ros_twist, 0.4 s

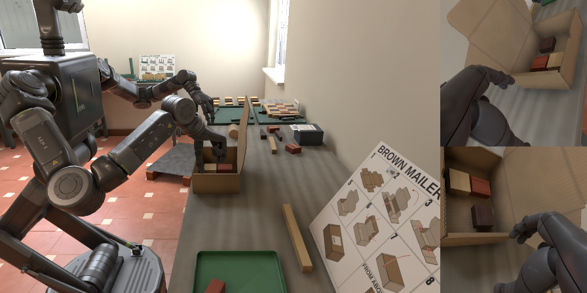R 513 -165 922, 11 -8 -99, 62 78 0, 69, tips 14 5 124, 24 88 125, 6 88 125, -10 40 66, -22 39 59. L 461 249 934, 13 -17 -98, -61 77 -21, 96, tips 15 12 123, 24 -105 125, 6 -106 125, -10 -40 66, -22 -39 60. Base. Camera 556 -932 1304, -2 92 -39, 100 1 -2

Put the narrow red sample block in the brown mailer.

right_twist: {linear: {x: 0.006, y: -0.252, z: -0.018}, angular: {x: -0.01, y: 0.00, z: -0.94}}
right_gripper: {position: 0.069}
right_thumb: {thumb_x: 0.000, thumb_y: 0.000, thumb_z: 0.000}
right_index: {index_x: 0.000, index_y: 0.000, index_z: 0.000}
right_middle: {middle_x: 0.000, middle_y: 0.000, middle_z: 0.000}
right_ring: {ring_x: 0.000, ring_y: 0.000, ring_z: 0.000}
right_little: {little_x: 0.000, little_y: 0.000, little_z: 0.000}
left_twist: {linear: {x: 0.000, y: -0.001, z: 0.000}, angular: {x: 0.00, y: 0.00, z: 0.00}}
left_gripper: {position: 0.096}
left_thumb: {thumb_x: 0.000, thumb_y: 0.000, thumb_z: 0.000}
left_index: {index_x: 0.000, index_y: 0.000, index_z: 0.000}
left_middle: {middle_x: 0.000, middle_y: 0.000, middle_z: 0.000}
left_ring: {ring_x: 0.000, ring_y: 0.000, ring_z: 0.000}
left_little: {little_x: 0.000, little_y: 0.000, little_z: 0.000}
cmd_vel: {linear: {x: 0.000, y: 0.000}, angular: {z: 0.000}}
